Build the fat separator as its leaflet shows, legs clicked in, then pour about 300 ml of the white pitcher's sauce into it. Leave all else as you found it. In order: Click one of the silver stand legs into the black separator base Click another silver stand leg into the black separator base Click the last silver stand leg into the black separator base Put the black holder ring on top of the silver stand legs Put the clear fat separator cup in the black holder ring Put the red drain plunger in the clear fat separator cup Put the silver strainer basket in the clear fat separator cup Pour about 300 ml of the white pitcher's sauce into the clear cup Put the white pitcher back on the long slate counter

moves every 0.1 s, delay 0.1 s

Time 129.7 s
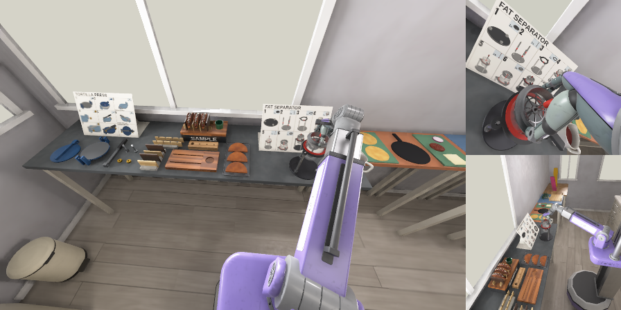C549 R612637396501600500522500598086t515497622i524598621m506598623r492528564l483531557e598594347 E505548

Rt500505500i500498500m500497500r500500499
R500498499t500499500i501500500m501500500r500500499l500500499
Ri500501500m500501500r499500500l499500500
R500497499t500499500r499500500l500500501
R500490499t500499500i499502499m500501500r500500501l500500501
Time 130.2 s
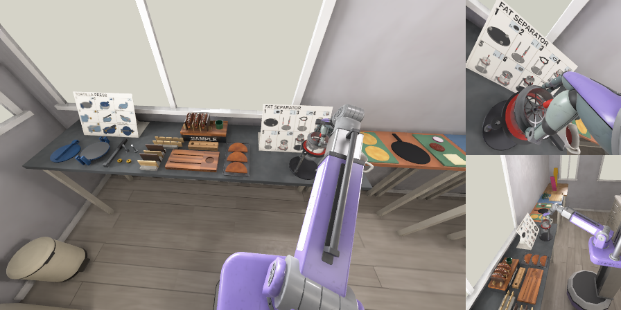C549 R612637396501600500522500598088t515495622i524598621m507599623r492528564l482531556e598594347 E505548

R500482499m500502500r501500500l501500500
R500476499500498500500t500496500i500504498m500505500r501500500l501500501
R501473500500495500500t500496500i500504499r500500504l500500506
R501471500500490500500t500496500r499502509l500500509
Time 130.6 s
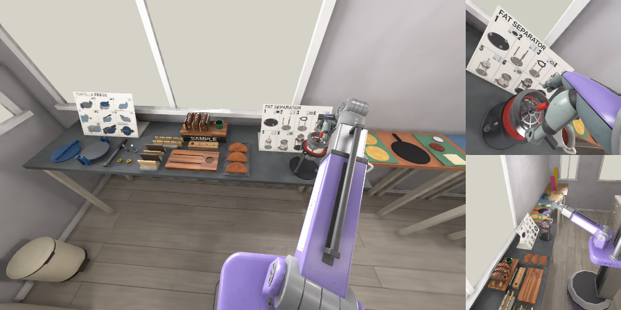C549 R612629396502600500519500598093t515492622i524602620m507603623r493528565l483531558e599587347 E505548

R500468499500486500500l500501510
R500471499500485500500m500501500r499501504l500501505
R501476499500488501500r499501503l500502504
R501486500500493501500r500501503l500501502
